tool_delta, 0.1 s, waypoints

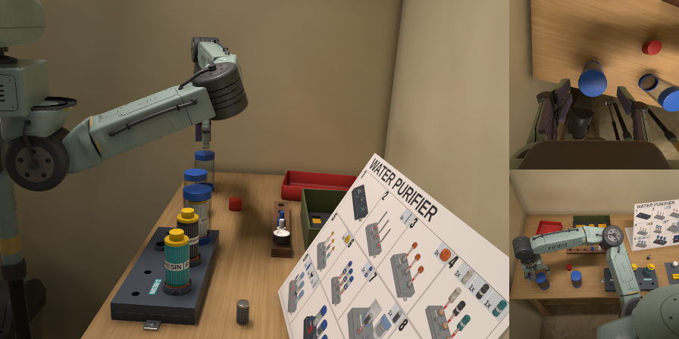R -130 308 1293, 0 100 0, 19 0 -98, 77. Base. Camera 459, 1 29 96, 100 -4 0

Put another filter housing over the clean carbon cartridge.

R501497505500501500500 B500500500
